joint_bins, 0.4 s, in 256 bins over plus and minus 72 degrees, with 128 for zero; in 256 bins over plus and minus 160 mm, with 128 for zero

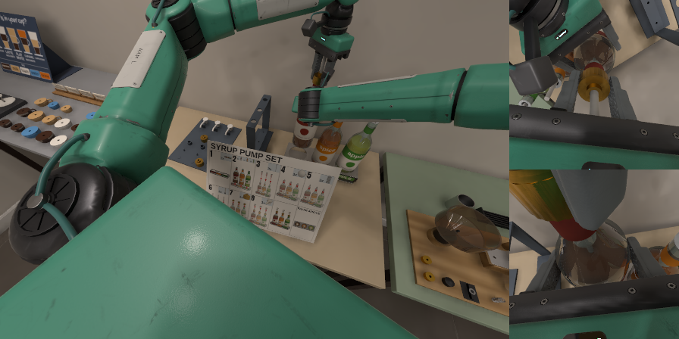R joints 109 -9 -121 83 -128 54 -77, 682 197 287, 77 21 -60, 27 -96 0, 82. L joints 103 33 -90 80 99 -99 -163, 677 198 400, 0 -1 -100, 50 87 0, 37. Torso joints 632. Base. Head 35 54. Camera 118 44 692, 47 33 -82, 57 -82 0

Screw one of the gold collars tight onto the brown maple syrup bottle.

128 128 128 128 128 128 128 225 128 128 128 128 128 128 128 60 128 128 128 128 128 128
